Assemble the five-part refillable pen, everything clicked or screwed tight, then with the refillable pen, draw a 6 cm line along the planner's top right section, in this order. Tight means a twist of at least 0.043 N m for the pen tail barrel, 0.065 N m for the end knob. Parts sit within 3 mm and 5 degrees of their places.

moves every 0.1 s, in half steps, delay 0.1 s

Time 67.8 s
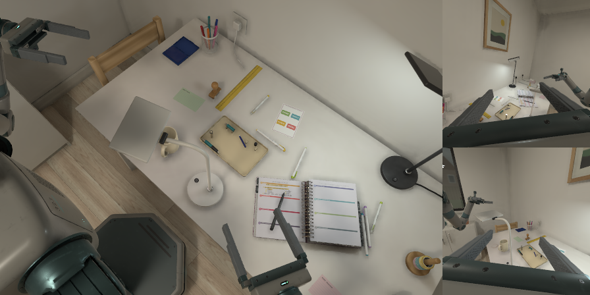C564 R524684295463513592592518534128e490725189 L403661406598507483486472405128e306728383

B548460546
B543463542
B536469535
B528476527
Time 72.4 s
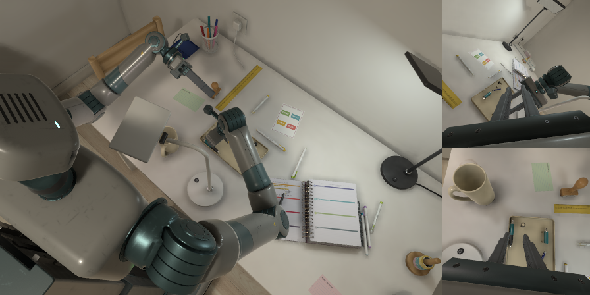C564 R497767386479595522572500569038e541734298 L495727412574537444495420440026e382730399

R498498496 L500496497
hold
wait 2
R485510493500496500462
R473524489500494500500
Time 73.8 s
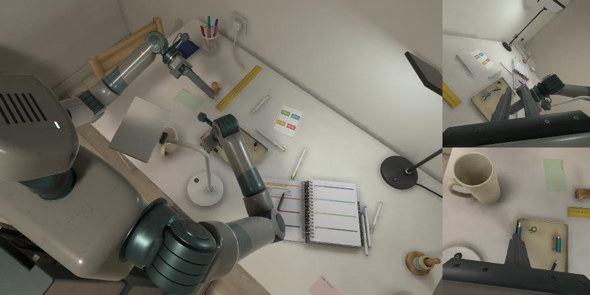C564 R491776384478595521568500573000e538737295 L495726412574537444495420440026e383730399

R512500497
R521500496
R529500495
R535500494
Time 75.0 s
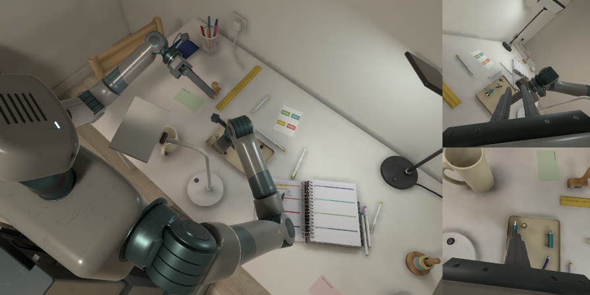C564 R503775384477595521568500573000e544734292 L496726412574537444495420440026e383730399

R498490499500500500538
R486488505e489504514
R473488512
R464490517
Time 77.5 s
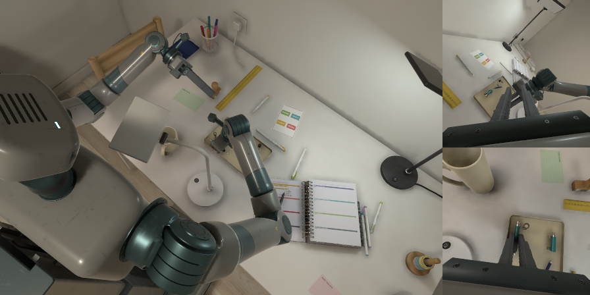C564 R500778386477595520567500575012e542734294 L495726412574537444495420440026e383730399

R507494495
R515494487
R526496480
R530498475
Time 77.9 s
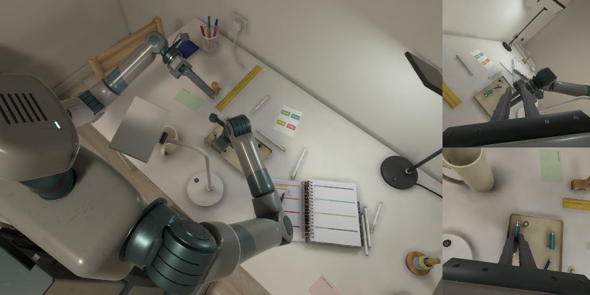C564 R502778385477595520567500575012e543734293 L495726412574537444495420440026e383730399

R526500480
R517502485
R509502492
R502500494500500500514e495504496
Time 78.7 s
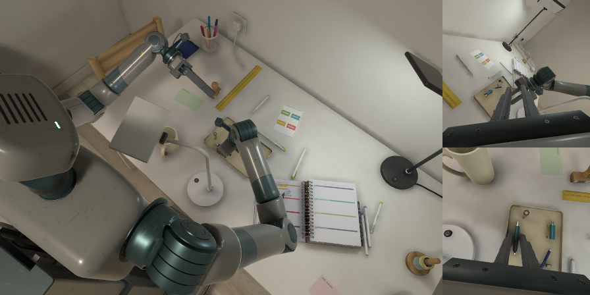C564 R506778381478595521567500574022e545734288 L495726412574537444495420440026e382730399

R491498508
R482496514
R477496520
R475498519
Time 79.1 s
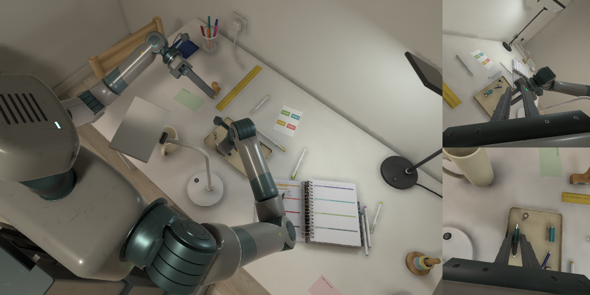C564 R504778383477595521567500574022e545734290 L496726412574537444495420440026e383730399

R480502515
R485502509
hold
hold
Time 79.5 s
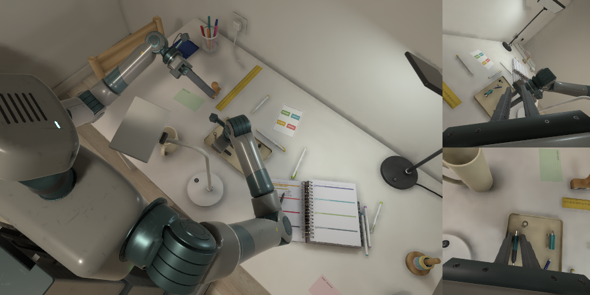C564 R501778386477595521567500574022e542734293 L495726412574537444495420440026e383730399

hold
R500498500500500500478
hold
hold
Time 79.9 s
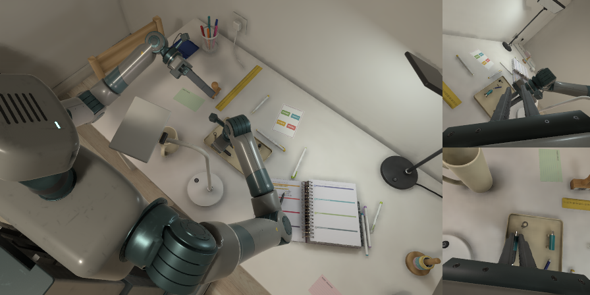C564 R501778386477595521567500574012e542734293 L495726412574537444495420440026e382730399

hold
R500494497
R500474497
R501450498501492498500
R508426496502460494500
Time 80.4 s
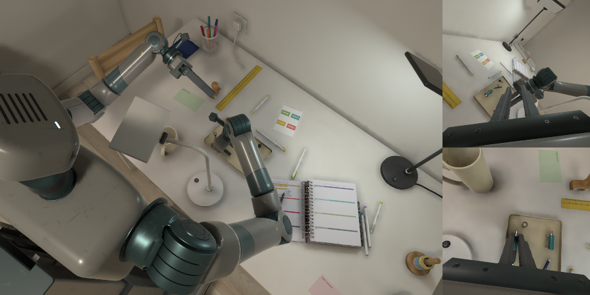C564 R501776386477595521567500574012e542734294 L495726412574537444495420440026e382730399

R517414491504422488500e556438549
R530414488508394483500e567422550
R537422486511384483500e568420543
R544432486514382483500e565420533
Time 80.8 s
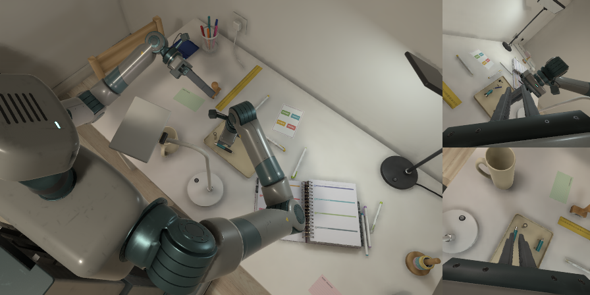C564 R504763385477596514528493596004e550726300 L496726412574537444495420440026e382730399

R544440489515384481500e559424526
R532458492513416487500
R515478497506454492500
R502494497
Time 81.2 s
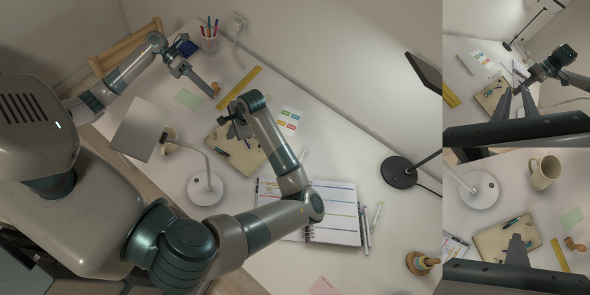C564 R511754383480598509468485593000e561713305 L496726412574537444495420440026e382730399

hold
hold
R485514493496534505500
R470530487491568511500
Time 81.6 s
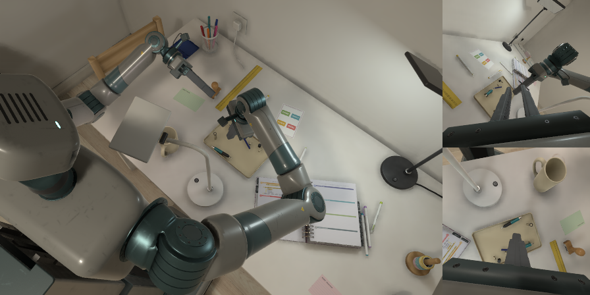C564 R511753383480598508465485593000e561712305 L496726412574537444495420440026e382730399

R453554479486596517500
R446568478487604520500e443582450
R449580478487598520500e436586445
R458580482488586519500e437578448
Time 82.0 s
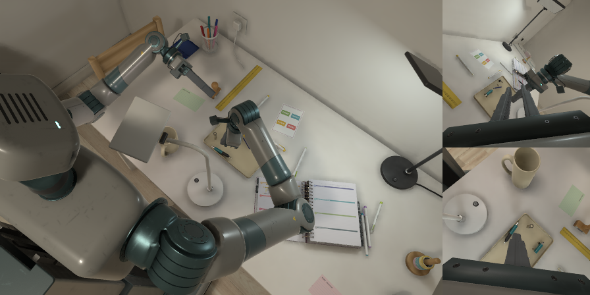C564 R504763380476596513519492598000e556721300 L495726412574537444495420440026e382730399

R473566489490562513500
R488548493494536508500
R494530498498516503500
R498520499
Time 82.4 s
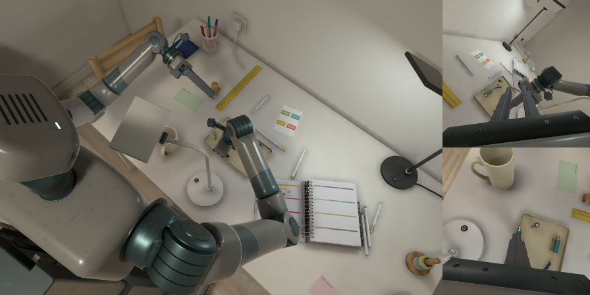C564 R499774379474595516552500586000e547732292 L495726412574537444495420440026e383730399

R498512499
hold
hold
hold
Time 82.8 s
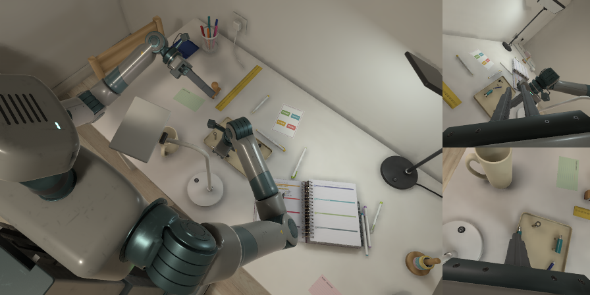C564 R499776379474595516553500585000e546733291 L495726412574537444495420440026e383730399

R503502502
R507500508
R512500517
R516500522
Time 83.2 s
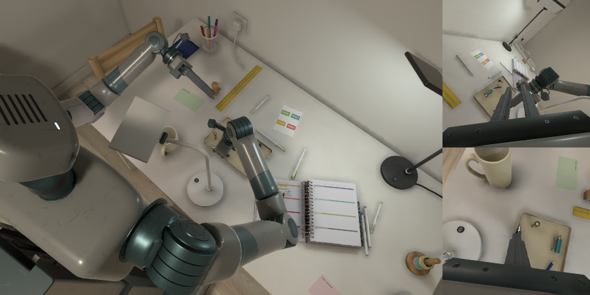C564 R500776380474595516553500585000e546733291 L495726411574537444495420440026e383730399

R517502526
R516502525
R512502520
R510502513
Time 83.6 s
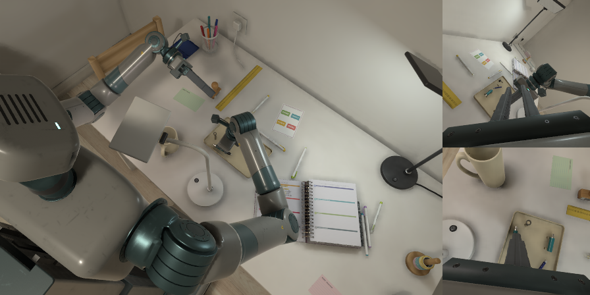C564 R503776384474595516553500585000e547731295 L496726412574537444495420440026e383730399

hold
R502498501
R500494500
R498490499501500498526
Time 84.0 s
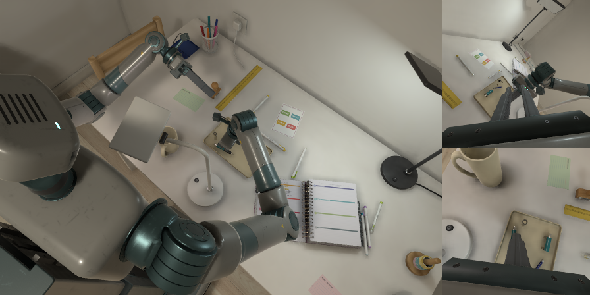C564 R504776386474595516553500585000e547731296 L495726412574537444495420440026e383730399

R492488497
R487488495
R484492495
R484494495
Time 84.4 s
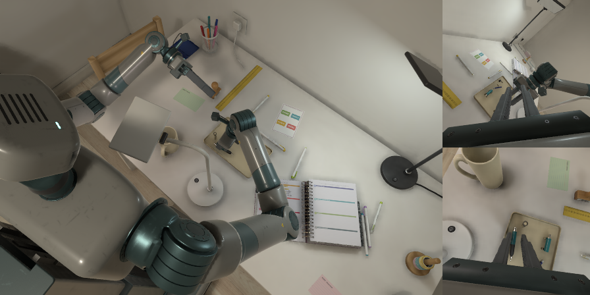C564 R502774385474595517553500585026e547730296 L496726412574537444495420440026e383730399

R488496496
R494496498
hold
hold
hold
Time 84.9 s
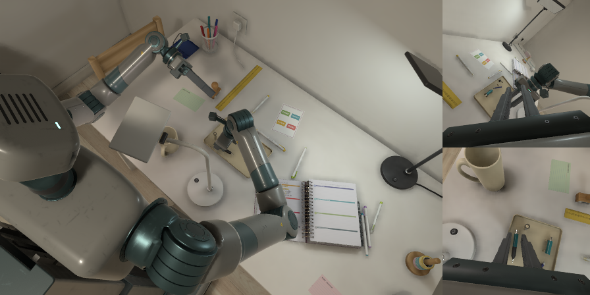C564 R501774385474595516553500585026e546731297 L495726412574537444495420440026e383730399

R495508503500500500493
R492520507
R492526507
R496526502
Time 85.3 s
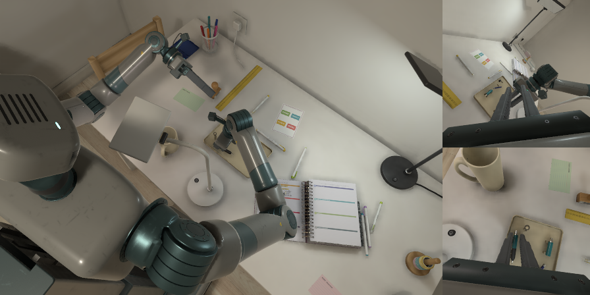C564 R500776386474595516553500585019e546731297 L495726412574537444495420440026e383730399

hold
hold
hold
R500500500500500500481
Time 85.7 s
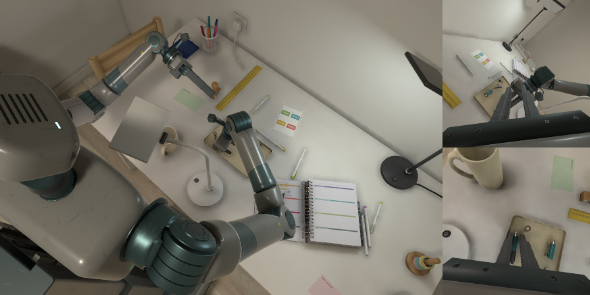C564 R500778386474595516553500585019e545732297 L496726412574537444495420440026e383730399

hold
hold
hold
R500498497
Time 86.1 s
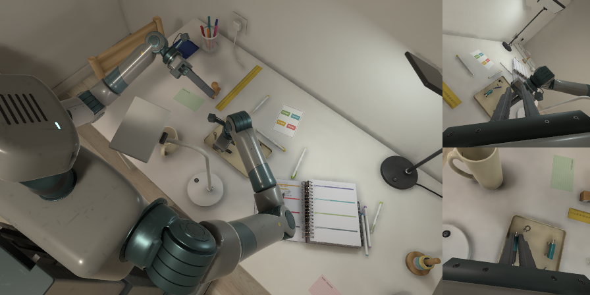C564 R500778386474595516553500585011e545732297 L495726412574537444495420440026e383730399

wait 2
R498474499500498500500e499496507
R501446498501490498500e508484519
R509418495503456492500e532458540
R523408490505418487500e554432555
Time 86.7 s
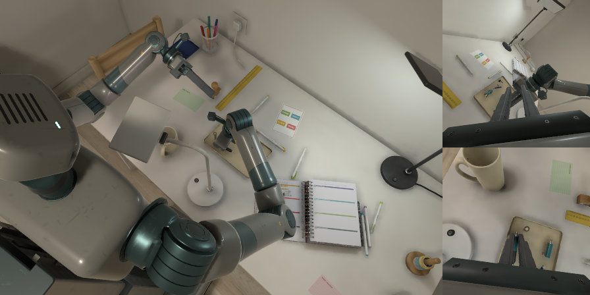C564 R500773386474595516550499587011e545731298 L495726412574537444495420440026e382730399

R535410487509390482500e566414559
R544416486510380480500e570404550
R550428488513378480500e578390540
R551436489516378480500
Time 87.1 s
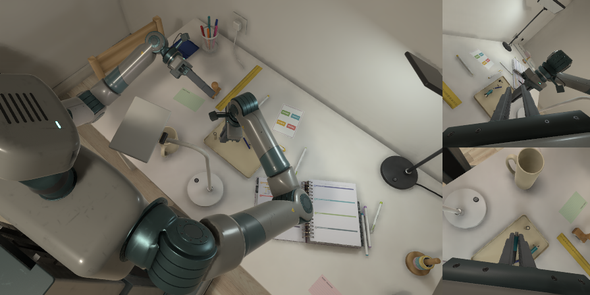C564 R506759384478597506490491599011e555719306 L496726412574537444495420440026e383730399

R549444495519378479500
R546448500521378476500
R539452508522380472500
R535456514523380467500
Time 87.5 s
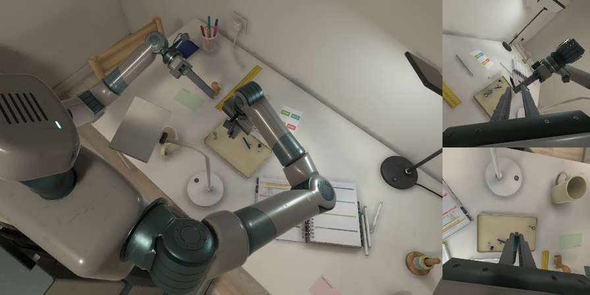C564 R514749384487599505425487565011e566702310 L496726412574537444495420440026e382730399

R526458523524380460500
R517460531526382454500e514448524
R503460538525382446500e506448535
R489460547522386439500e497444549
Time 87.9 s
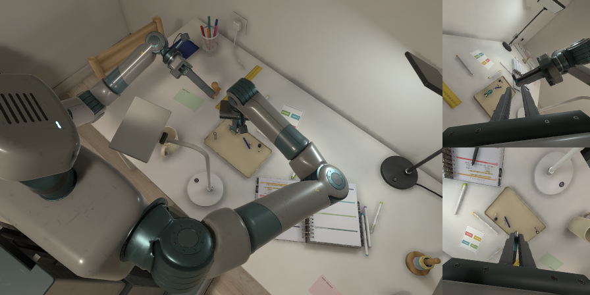C564 R519743388504598517400504499011e570691313 L496726412574537444495420440026e382730399

R468460557520396432500e488408580
R450460560518412435500e475376603
R442462554511442453500e464378604
R443464547e456418585
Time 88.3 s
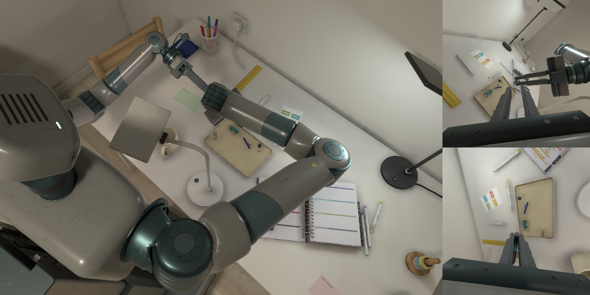C564 R513736398525589538426543448011e569677325 L496726412574537444495420440026e382730399

R445468541e458458564
R446470539
R455476531
R466482521
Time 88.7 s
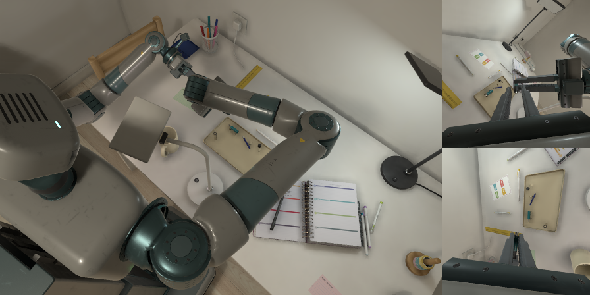C564 R504731406528587540433547443011e561666339 L496726412574537444495420440026e382730399

R481488511
R492494504502498501500
hold
hold
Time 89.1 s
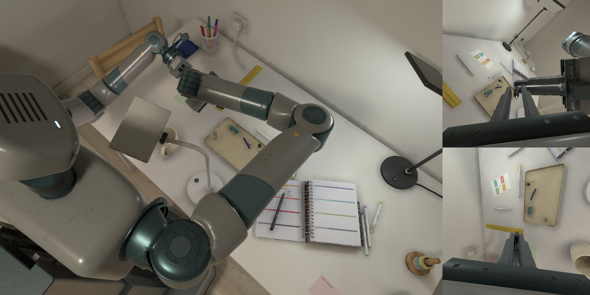C564 R500729408527587540433547443011e557665343 L495726412574537444495420440026e382730399

R500498497500500500500
hold
hold
hold
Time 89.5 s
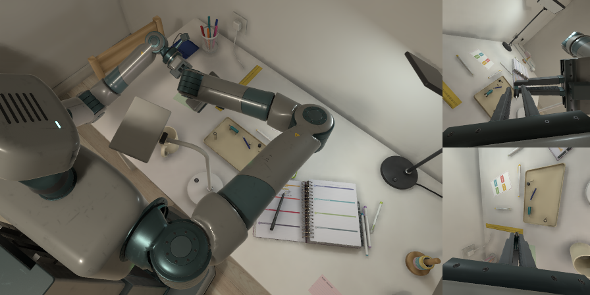C564 R500729408527587540433547442011e557665342 L495726412574537444495420440026e382730399

R501498498 L500498497500500500494
hold
hold
hold
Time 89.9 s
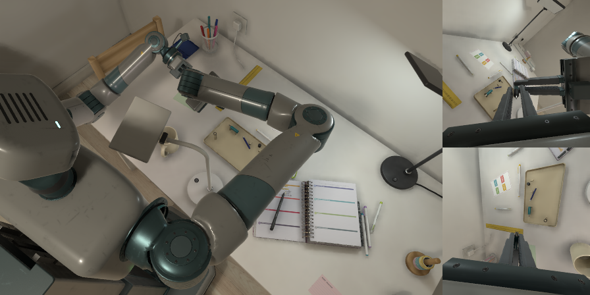C564 R501729408527587540433547443011e557665342 L495726412574537444495420440020e382730399

L500498497500500500480
hold
hold
hold
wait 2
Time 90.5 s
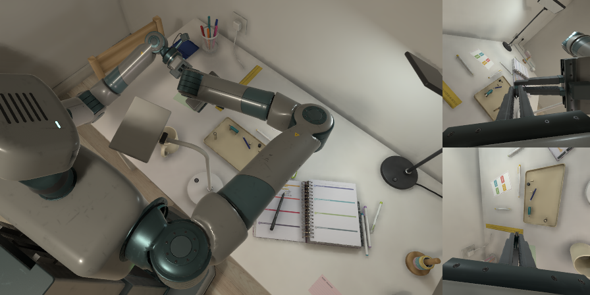C564 R501729408527588540433547442011e557664343 L495726412574538445496420440012e382730399

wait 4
R500498497502500501515 L501496496
R500498497502500501512
hold
hold
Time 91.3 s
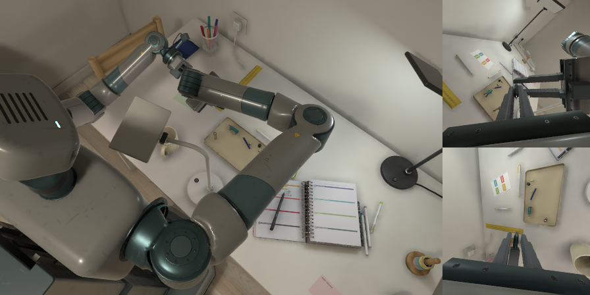C564 R501729408527587540433547443023e557665342 L495726411574537444495420440012e382730399

R500490490
R503474474500504503500e512464494 L498498499
R508466458502524514500e522460484
R515472445503556532500
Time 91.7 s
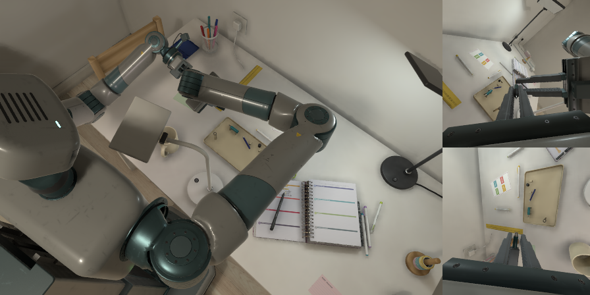C564 R501727406527588540432547444023e558663342 L495726412574537444495420440012e382730399

R520492442501584547503
R526514447502602552500 L501498498499498502500
R531534451499608550500 L501498498498498503500
R535546456500612546500 L500498497495498503500
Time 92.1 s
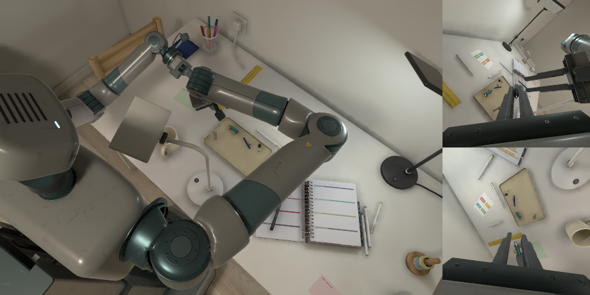C564 R504726397520593530404525485026e564664336 L495726412574537445496420440012e382730399

R536554460498612542500 L500498497495498503500
R540560462497614536500 L498498499495498503500
R541564464495614532500 L498496499493496505500
R543566468495614526500e507576449 L498496499493496505500
